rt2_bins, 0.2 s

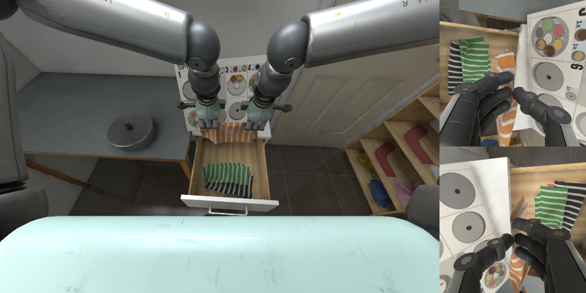R 497 -123 947, 28 0 -96, -96 2 -28, 0, tips 0 -8 144, 23 9 147, 0 9 146, -23 9 147. L 506 37 944, 26 1 -97, 97 -2 26, 0, tips 0 9 144, 23 -9 146, 0 -8 145, -23 -10 146. Base. Head 0 58. Camera 124 -1 1373, 53 0 -85, 0 -100 0

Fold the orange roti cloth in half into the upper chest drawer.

0 124 127 103 130 127 127 255 128 128 128 128 128 128 128 128 128 128 128 128 124 128 104 128 127 127 255 128 128 128 128 128 128 128 128 128 128 128 128 128 128 128 128 128
